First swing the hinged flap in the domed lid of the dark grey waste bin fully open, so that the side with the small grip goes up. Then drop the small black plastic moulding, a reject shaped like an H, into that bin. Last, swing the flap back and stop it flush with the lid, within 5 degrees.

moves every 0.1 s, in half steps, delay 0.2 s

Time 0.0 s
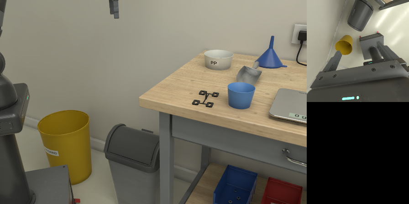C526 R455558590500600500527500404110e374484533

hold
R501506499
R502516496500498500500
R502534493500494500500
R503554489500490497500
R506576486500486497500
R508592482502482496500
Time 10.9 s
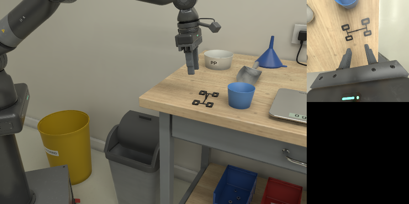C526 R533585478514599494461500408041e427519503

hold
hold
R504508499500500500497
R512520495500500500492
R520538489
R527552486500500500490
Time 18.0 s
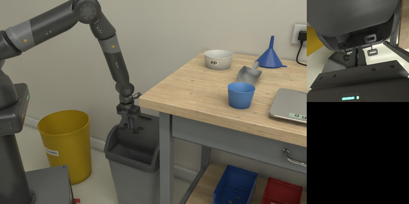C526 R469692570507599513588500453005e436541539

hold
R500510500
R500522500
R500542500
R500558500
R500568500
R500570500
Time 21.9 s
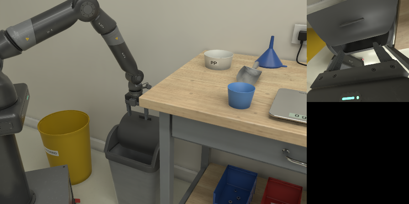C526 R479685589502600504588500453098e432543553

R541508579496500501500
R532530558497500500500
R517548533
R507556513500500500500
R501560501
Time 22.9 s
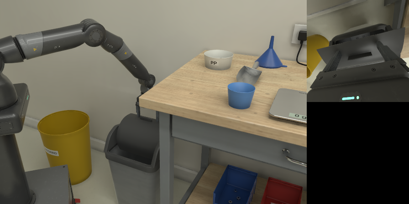C526 R489703607500600500588500453109e433570565

R500558500
R500554500
R500544500
R500534500
R500526500
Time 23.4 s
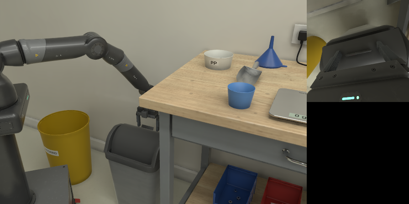C526 R489719607500600500588500453109e434587565

R499524499
R501522499
R500520500
R500510500
hold
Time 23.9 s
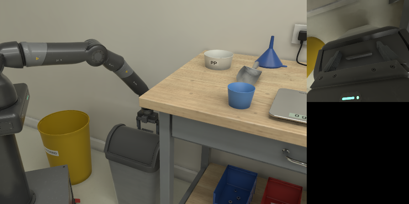C526 R489725607500600500588500453109e433594565

hold
hold
R501492501
R503480503
R505462509
R507446510
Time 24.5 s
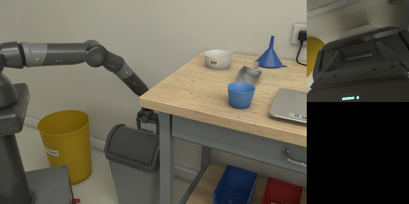C526 R489724607500600500588500453109e433592566

R504428507
R503418503
R499408496
R495404491
R492404488
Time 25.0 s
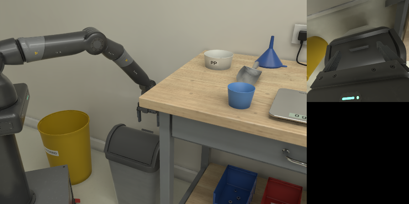C526 R490705609500600500588500453109e433575565

R492408488
R495420488
R496436493
R497456494
R499472496
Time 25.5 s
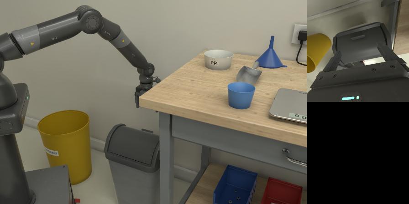C526 R488684606500600500588500453109e432556563

R499486496
hold
hold
hold
hold
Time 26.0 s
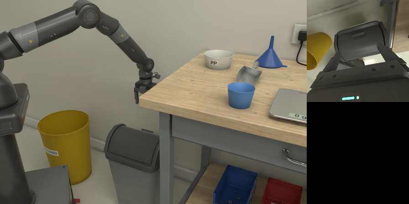C526 R488679605500600500588500453109e431550561

hold
hold
hold
hold
hold
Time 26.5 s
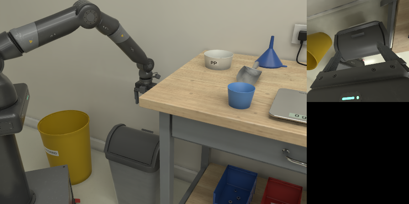C526 R488679605500600500588500453109e431550561

hold
hold
hold
hold
hold
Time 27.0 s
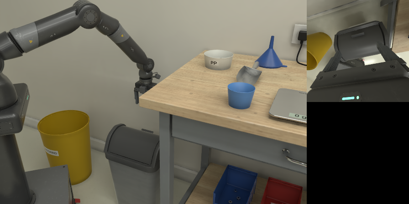C526 R488679605500600500588500453109e431550561

done
